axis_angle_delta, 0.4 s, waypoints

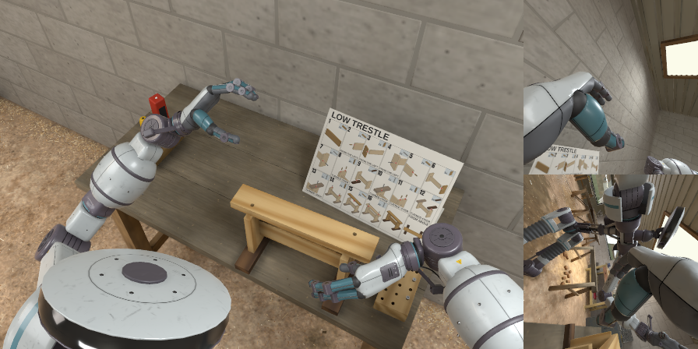R 486 -152 255, -8 79 -60, -90 20 39, 98, tips 21 -1 153, 30 117 155, 5 118 155. L 655 191 473, -1 -100 1, -71 0 -71, 90, tips 21 -3 153, 29 -113 155, 6 -113 155. Base. Camera 7 -301 1222, 53 36 -77, 52 -85 -4

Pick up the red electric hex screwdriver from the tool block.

right position: -4.8 4.0 -4.7; rotation: 0.54 0.44 -0.72 26.0; thumb: 0.0 0.0 0.0; index: 0.0 0.0 0.0; middle: 0.0 0.0 0.0
left position: 0.0 0.0 0.0; gripper: 9.0; thumb: 0.1 0.0 0.0; index: 0.0 0.0 0.0; middle: 0.1 0.0 0.0
base: 0.0 0.0 0.0
